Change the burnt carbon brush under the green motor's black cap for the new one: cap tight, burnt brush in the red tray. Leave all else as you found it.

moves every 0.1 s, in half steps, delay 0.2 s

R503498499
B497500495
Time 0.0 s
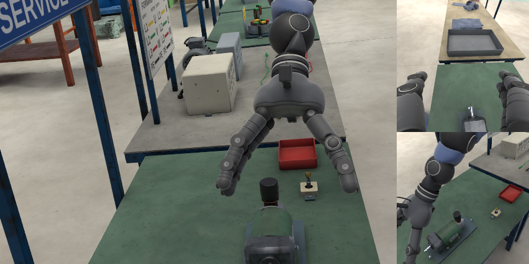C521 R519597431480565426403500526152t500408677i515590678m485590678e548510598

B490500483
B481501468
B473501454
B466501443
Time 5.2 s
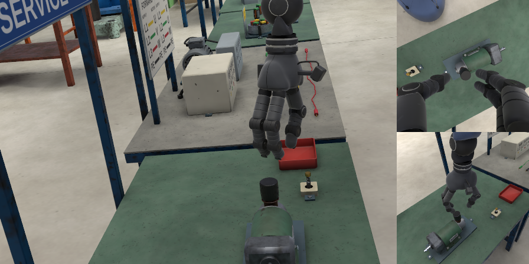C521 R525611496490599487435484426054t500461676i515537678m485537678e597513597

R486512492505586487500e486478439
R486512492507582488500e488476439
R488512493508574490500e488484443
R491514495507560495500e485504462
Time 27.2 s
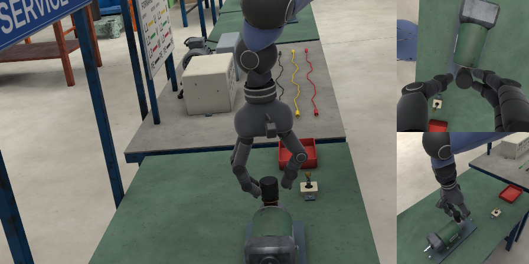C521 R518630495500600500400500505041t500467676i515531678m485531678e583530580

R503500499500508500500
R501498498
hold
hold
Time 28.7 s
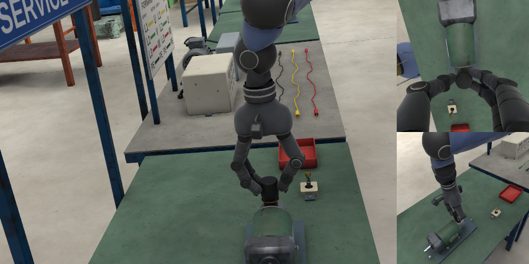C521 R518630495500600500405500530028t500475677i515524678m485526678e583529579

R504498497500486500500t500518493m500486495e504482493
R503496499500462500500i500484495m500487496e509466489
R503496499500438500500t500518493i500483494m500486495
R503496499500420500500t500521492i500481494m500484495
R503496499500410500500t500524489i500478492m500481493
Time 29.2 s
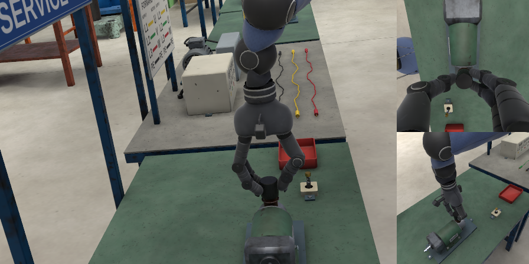C521 R518630495500600500401500517025t500476676i515523678m485524677e584525578

R501496498500406500500e506478490
R501496498500404500500
R501496498500404500500e506474485
R500496500500402500500
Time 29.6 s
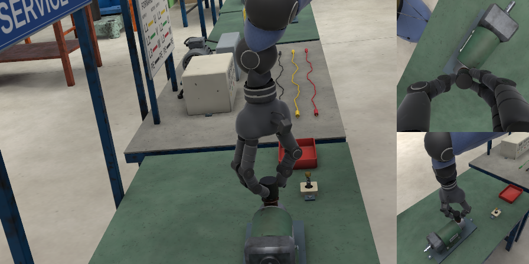C521 R518630495500600500412500452025t500476676i515523678m485524677e586520577

R499496497500402500500e508474482
R499496497500402500500
R499496497500402500500e508472477
R499496497500402500500
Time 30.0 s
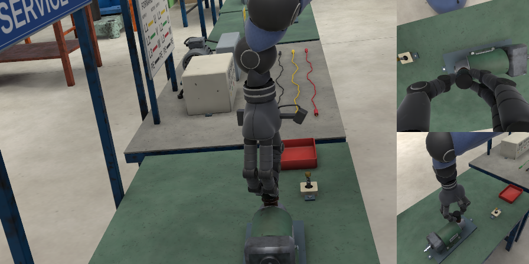C521 R517630495500600500468500405025t500476676i515522678m485523677e588513574

R500496496500402500500e507470474
R500496496500402500500
R500496496500400500500e510468469
R500496496500398500500
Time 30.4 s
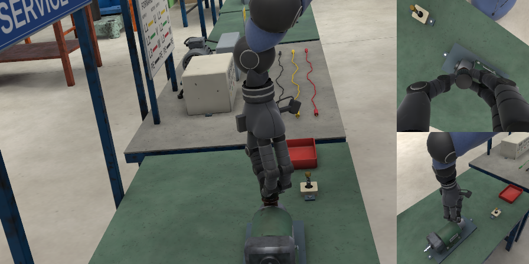C521 R517630495500600500542500409025t500476676i515522678m485523677e590506569

R501496494500396500500
R501496494499398502500e512470466
R501496494497398501500
R501496494500396500500
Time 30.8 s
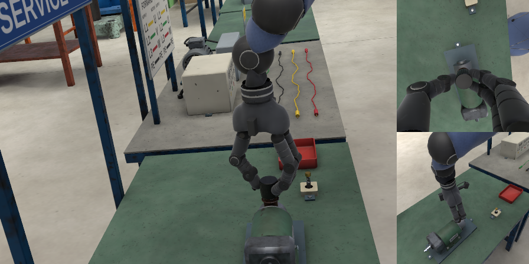C521 R517630495500600501594500465025t500476676i515522678m485523677e593498563

R504496493500396500500e514470455
R504496493500396500500e515468456
R503496495500398500500e514472458
R505496496498396499500
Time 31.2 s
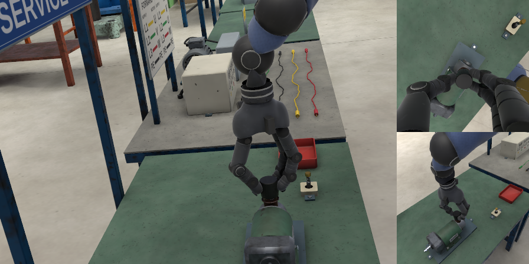C521 R517630495500600500590500543024t500476676i515522678m485523677e598490554

R505496496498400499500
R505496496498404499500
R505494496500406500500e509490475
R506492497499406502500e502498492
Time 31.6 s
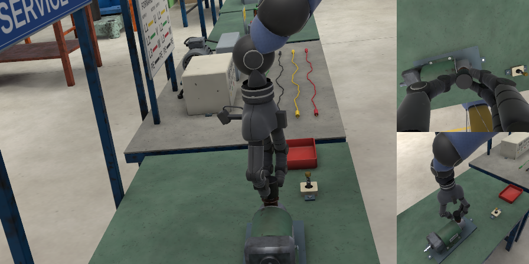C521 R517630494500600500534499594024t500476676i515523678m485523677e601484545

R505492498498406499500e499502502
R505490498498406499500e496504503
R505488498500408500500e496504503
R503488499500406500500e496504503
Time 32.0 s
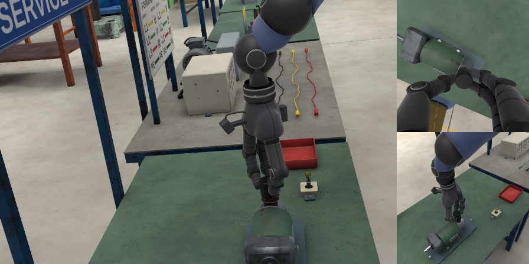C521 R517630494500600500462500593025t500476676i515523678m485523677e604481542

R503488499500408500500e496504503
R503488499500424500500e495504502
R503490499500444500500e496504500
R503490499500468500500e496506500
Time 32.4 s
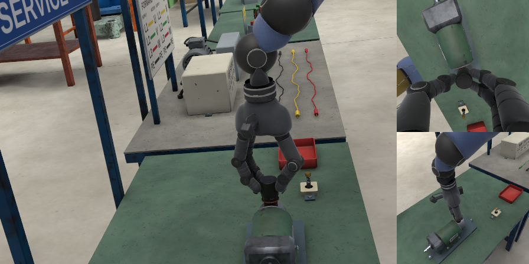C521 R518630494500600500411500545025t500476676i515523678m485523677e604481542

hold
hold
hold
Rt500513496i500489496m500491497
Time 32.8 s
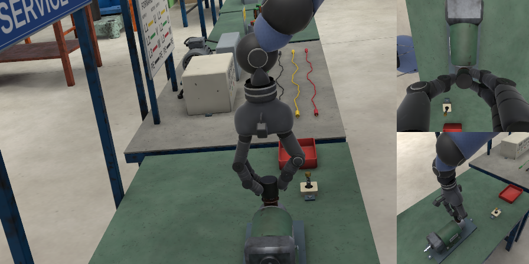C521 R518630495500600500402500519025t500476676i515523678m485523677e604481543

R501494498t500501500i500499500m500499500
R501496498500504500500t500499500i500501500m500501500
R502498497500512500500t500498500i500503500m500503500
R502500497501528498500t500497499i500504499m500503499
R502500497501550498500t500494500i500508500m500505500
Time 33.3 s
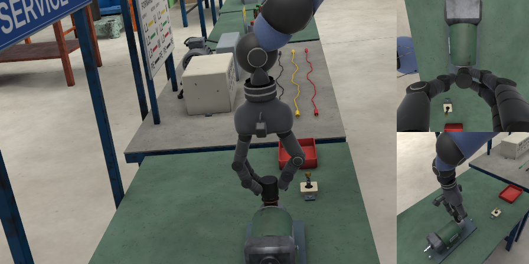C521 R518629495499600500403500522029t500474676i515524679m485525678e604481543

R502500497500576500500i500506500m500505500e475534541
R501500498502594501500m500503501
R501498498502604501500
R500498496502604501500
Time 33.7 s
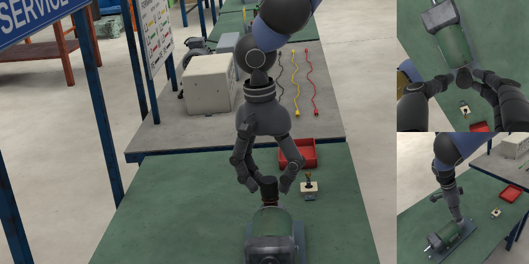C521 R518630494500600500423500564040t500469676i515531678m485530678e601485549

R500498496500606500500
R500498496500604500500i500499500
R501498498502604501500
R499498497502600501500
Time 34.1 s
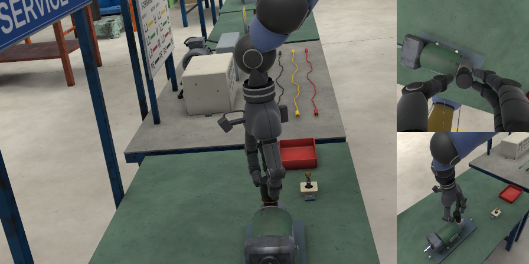C521 R517630494500600500493500600041t500468676i515532678m485531678e596493558

R499498497500600500500
R501498498500600500500
R502498501502598501500e484536516
R500498500503600499500
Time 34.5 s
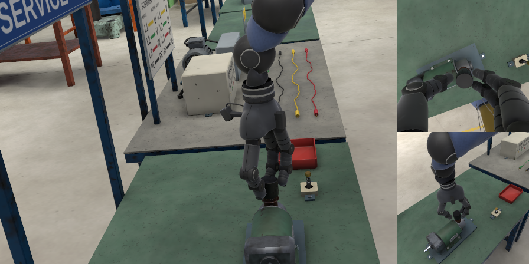C521 R517630494500600500566500575041t500468676i515531678m485531678e592502566

R502496497501600498500
R503498499500600500500e483538518
R502498501502598501500
R503498499502596501500
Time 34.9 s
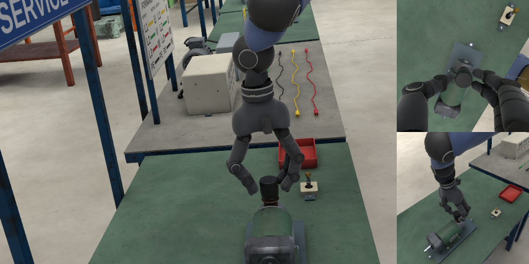C521 R517630495500600500600500508041t500468676i515531678m485531678e589510571

R503498499502596501500
R503498499500596500500e488532509
R503498499500596500500
R504498497500594500500
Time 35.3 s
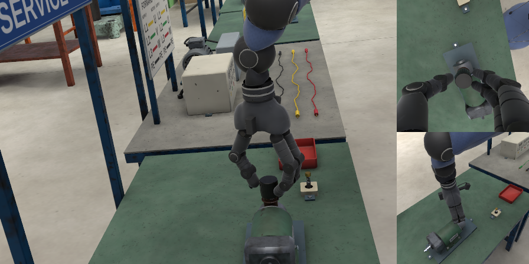C521 R517630495500600500579500438041t500468676i515531678m485531678e587517575

R504498497500596500500e488532505
R504500497501596498500
R504498497502596501500
R505498498502594501500e492528507
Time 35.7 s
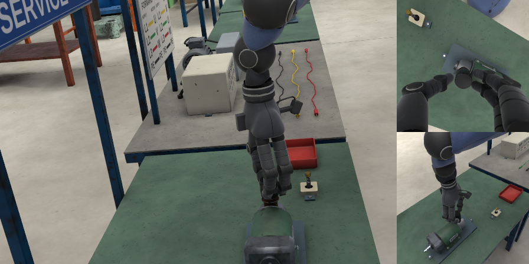C521 R517630495500600500516500401041t500468676i515531678m485531678e585523578

R505496498500594500500
R504496497500592500500e496512500
R502500497500588500500
R503498495500584500500e499494493
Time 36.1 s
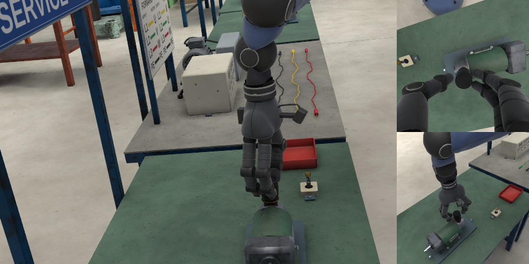C521 R518630495500600500446500416041t500468676i515531678m485531678e583529580

R504498497500584500500e502486492
R503494495502584501500
R502498497500576500500e497504496
R502500497500564500500e505478491
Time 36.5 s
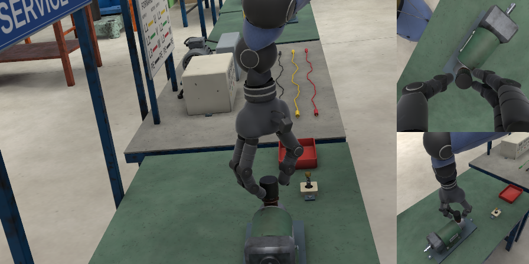C521 R518630495500600500406500466041t500468676i515531678m485531678e584527579

R504496497500540500500e506476490
R502494497500516500500
hold
hold
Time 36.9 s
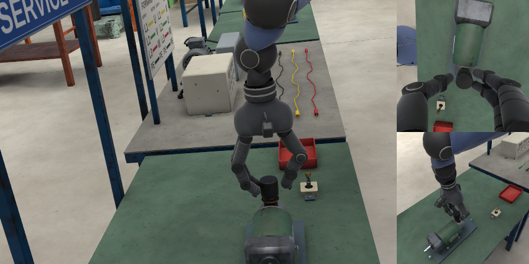C521 R518630495500600500400500506041t500468676i515531678m485531678e584524578

Ri500498500m500498500
Rt500504501i500494500m500494500
R504498497
Rt500505500i500494500m500494500
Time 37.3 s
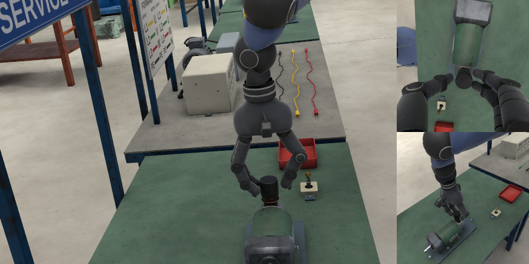C521 R518630495500600500400500506040t500468676i515530678m485530678e585524578

Rt500506500i500494500m500499500
Rt500506499i500499499
Rt500506499i500500499
Rt500506498i500493498m500493498
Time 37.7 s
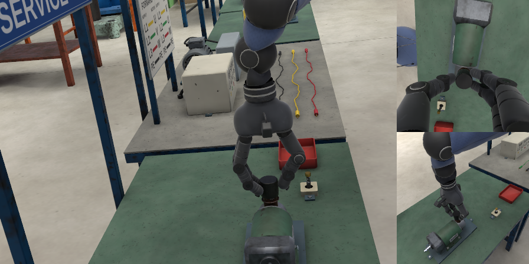C521 R518630495500600500400500506029t500474677i515525679m485526679e585524578

Rt500514494i500485495m500485495
Rt500518493i500482494m500482494
Rt500517493
R501496498500486500500i500485495e505480491
R503496499500464500500m500485495e510460483
R503496499500438500500t500519493i500484495m500484495e510464483
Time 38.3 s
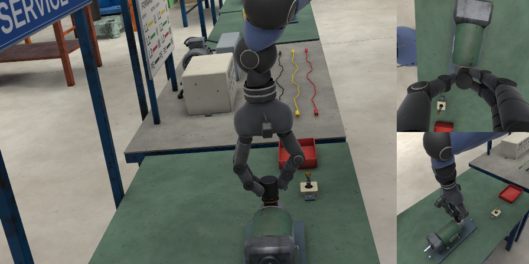C521 R518630495500600500400500505025t500476676i515523678m485524678e585524578

R503496499500416500500t500521491i500482494m500482494
R500496500500406500500t500525489i500479493m500479493e509472484
R500496500500404500500
R501496498500406500500i500480493
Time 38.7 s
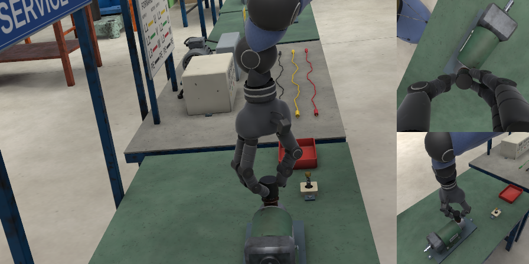C521 R518630495500600500411500454025t500476676i515523678m485524678e587516575

R500496500500410500500
R499496497500416500500
R499496497500412500500
R499496497500404500500
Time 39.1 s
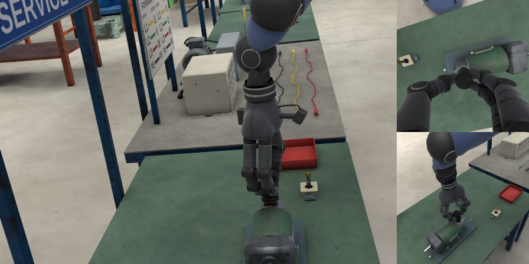C521 R518630495500600500462500408024t500476676i515522678m485524678e589510572

R499496497500400500500e511470472
R499496497500400500500
R498496495500400500500e510470466
R498496495500400500500
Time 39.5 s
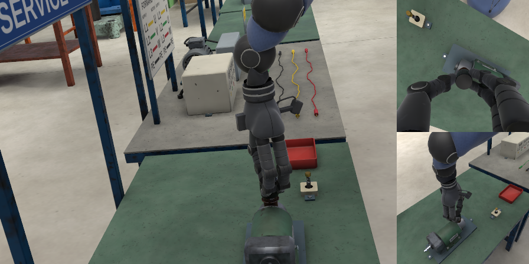C521 R517630496500600500534500406024t500476676i515522678m485524678e592503568

R499496493500398500500e512470463
R501496494500398500500
R501496494500398500500e514470462
R501496494500396500500
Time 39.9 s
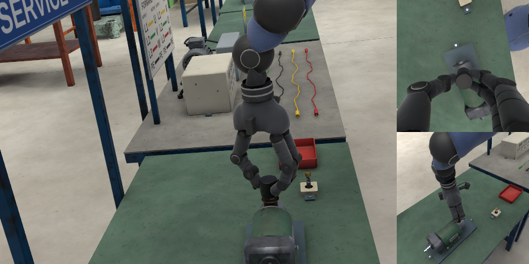C521 R517630495500600500590500457024t500476676i515522678m485524678e595496561

R502496492500394500500e514472458
R504496493498394499500e515472456
R504496493498396499500e515474456
R506496494499402502500e514478458
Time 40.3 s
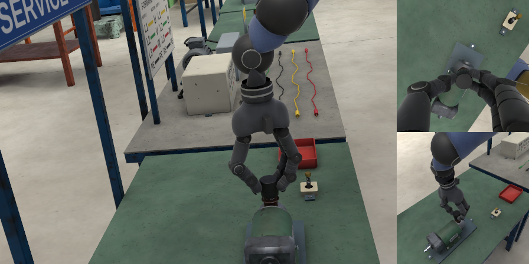C521 R516630495500600501594499535024t500476676i515522678m485524678e599488552

R505496496499406502500e511484465
R505496496500408500500e504496481
R505496496500408500500e498502495
R505494496498408499500e497504501
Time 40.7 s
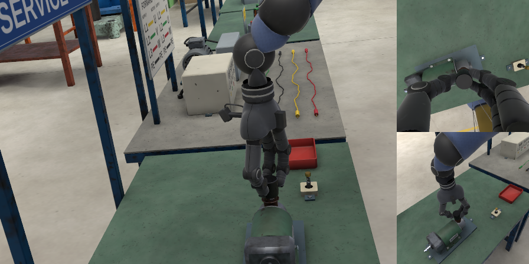C521 R517630494500600500544500590024t500476676i515522678m485524678e603482543

R506492497498408499500e496504503
R505492498500408500500e496504503
R505490498500408500500e496504503
R505488498500408500500e496504503
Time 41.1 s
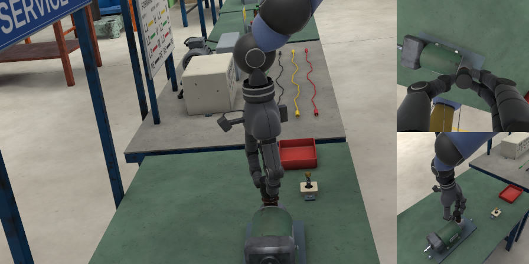C521 R517629494500600500475500597024t500476676i515522678m485524678e604481542

R505488498500410500500e497502501
R504488500500410500500e496504500
R503488499500420500500e495504502
R503488499500436500500e495506502
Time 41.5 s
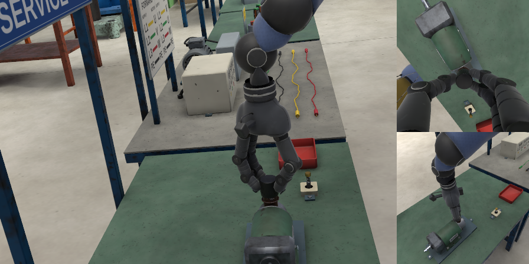C521 R518629494500600500418500557024t500477676i515523678m485524678e604481542

R503490499500460500500e496506500
hold
Rt500524490
Rt500518493i500484495m500484494
